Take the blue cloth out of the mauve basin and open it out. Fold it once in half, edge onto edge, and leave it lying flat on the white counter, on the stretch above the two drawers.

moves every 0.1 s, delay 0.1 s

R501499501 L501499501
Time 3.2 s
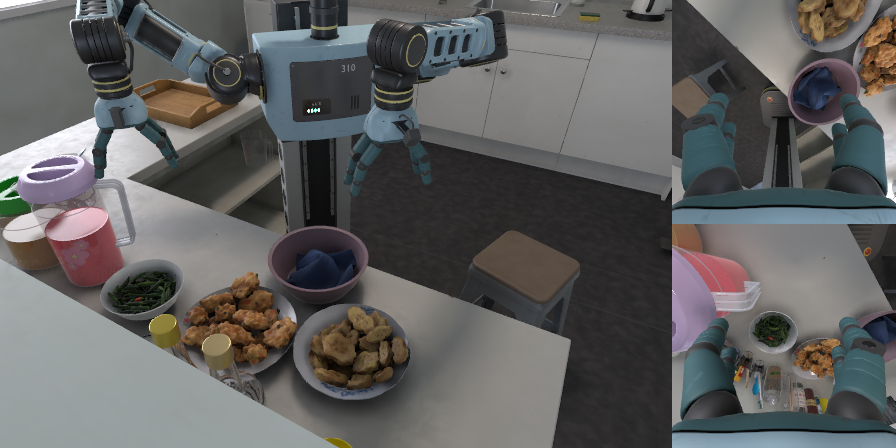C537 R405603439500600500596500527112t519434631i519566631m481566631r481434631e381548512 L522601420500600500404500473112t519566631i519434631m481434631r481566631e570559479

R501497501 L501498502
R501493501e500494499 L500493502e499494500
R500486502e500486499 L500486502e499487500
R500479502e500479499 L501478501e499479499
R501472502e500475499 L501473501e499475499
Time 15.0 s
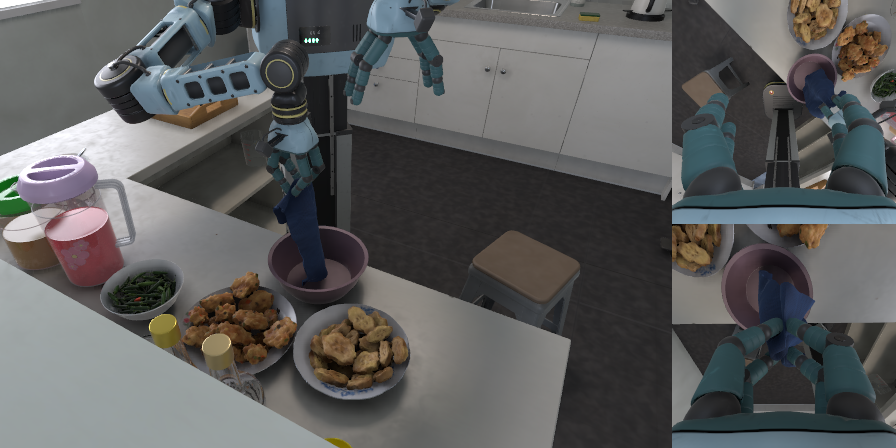C537 R480609433503600503413501549000t519492630i519509630m481508630r481492630e407570450 L522561420500600500404500473112t519566631i519434631m481434631r481566631e570519479

R463481525i500494498m500494498r500506498e464483519
R456490529t500504499m500495498
R453494532m500494498
R461497527t500505498i500493497r500507497
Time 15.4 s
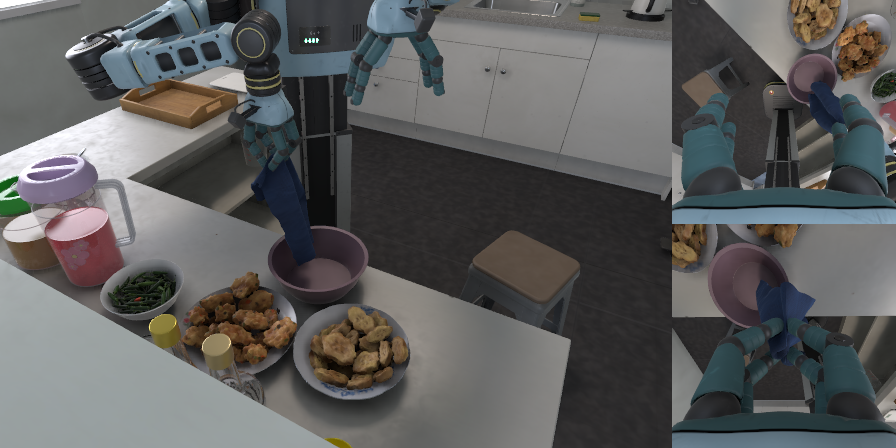C537 R468601440503600504413501549000t519492630i519509630m481508630r481492630e394562456 L522561420500600500404500473112t519566631i519434631m481434631r481566631e570519479

R477498517t500504499i500494498r500505498
Rt500503499i500496499m500496499r500504499
Rt500502499i500497499m500498499r500502499
R501500501501500500500
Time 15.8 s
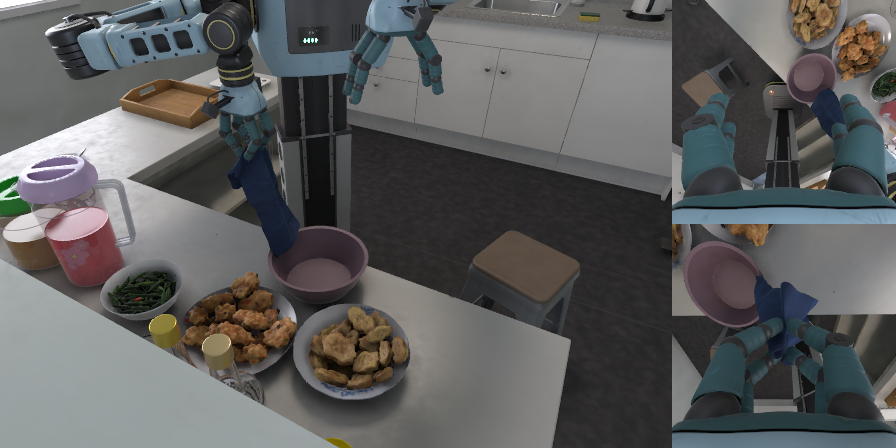C537 R458600447503600505413501549000t519493631i519509631m481508630r481491630e384558465 L521561421500600500404500473112t519566631i519434631m481434631r481566631e570519479

Rt500501500i500498500m500499500r500501500
Ri500499500
hold
Rm500499500r500501500
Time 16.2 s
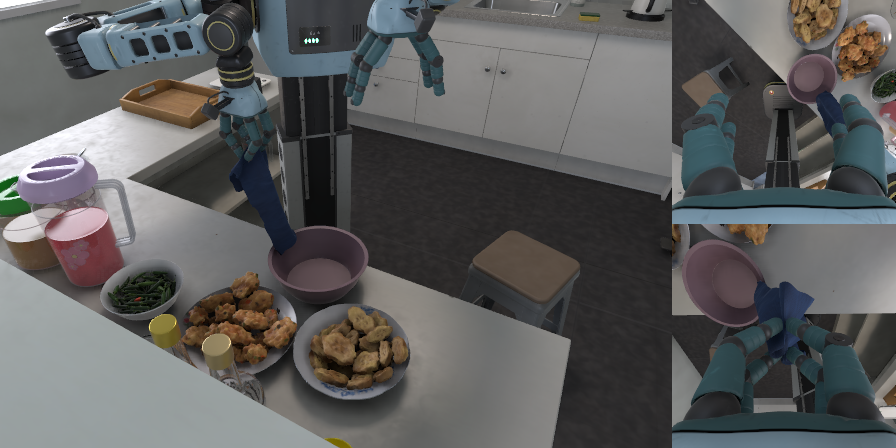C537 R458600447503600506413500549001t519492631i519509631m481509631r481491631e384558465 L522561420500600500404500473112t519566631i519434631m481434631r481566631e570519479

hold
hold
hold
hold
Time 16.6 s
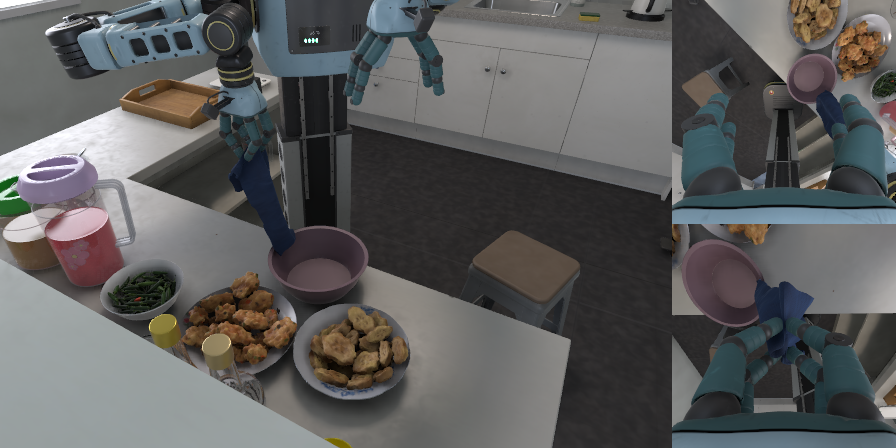C537 R458600447503600506413500549001t519492631i519509631m481509631r481491631e384558465 L522561420500600500404500473112t519566631i519434631m481434631r481566631e570519479

hold
hold
hold
hold
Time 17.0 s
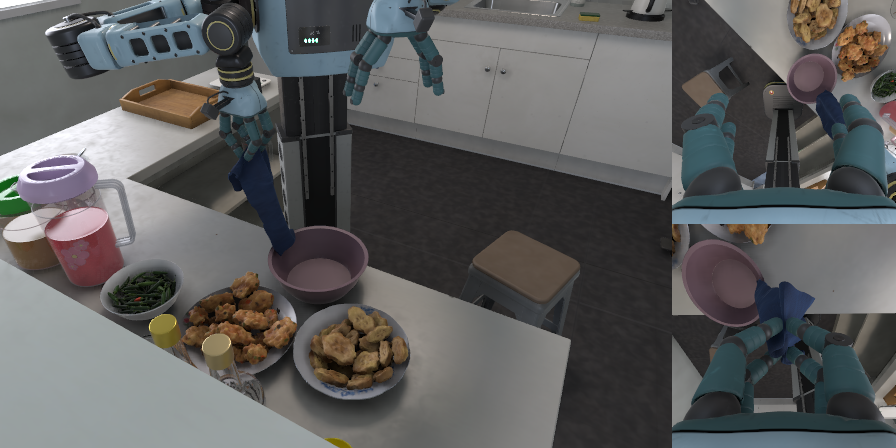C537 R458600447503600506413500549001t519492631i519509631m481509631r481491631e384558465 L522561420500600500404500473112t519566631i519434631m481434631r481566631e570519479

hold
hold
hold
hold
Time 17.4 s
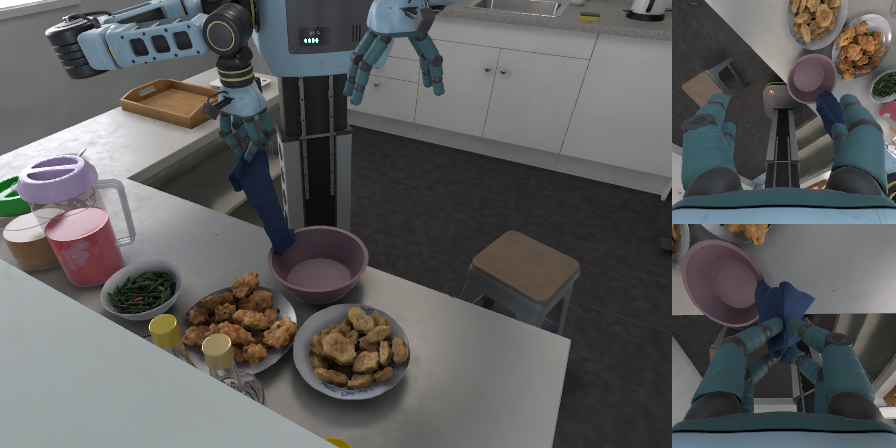C537 R458600447503600506413500549001t519492631i519509631m481509631r481491631e384558465 L522561420500600500404500473112t519566631i519434631m481434631r481566631e570519479

hold
hold
hold
hold
